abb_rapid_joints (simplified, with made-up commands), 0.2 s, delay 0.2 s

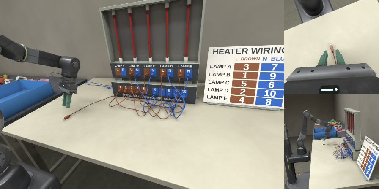R joints -6 26 89 9 88 -160, 421 6 79, -40 12 -91, 29 96 0, 27. Torso joints 322. Base. Camera -26 -640 430, 82 35 -45, 35 -93 -9
MoveAbsJ [-5.5,26.4,88.8,9.3,88.1,-159.6], v10, fine, tool0;
g_MoveTo 26.9;
Set_torso [321.8];
Set_base [0.0,0.0,0.0];

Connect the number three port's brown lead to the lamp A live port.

MoveAbsJ [-6.1,29.4,94.9,10.0,78.7,-159.9], v150, fine, tool0;
